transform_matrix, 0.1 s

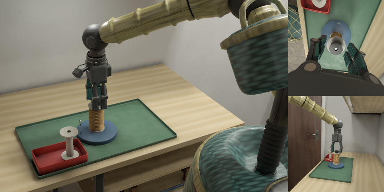R 682 230 145, 0 0 -100, 100 9 0, 63. Camera -429 436 805, 82 -28 -49, -29 -95 6
matrix: -0.094 0.996 0.000 0.682 0.996 0.094 -0.004 0.230 -0.004 0.000 -1.000 0.145; gripper: 0.063

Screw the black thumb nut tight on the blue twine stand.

matrix: -0.108 0.993 0.046 0.680 0.994 0.107 0.024 0.229 0.019 0.048 -0.999 0.176; gripper: 0.083
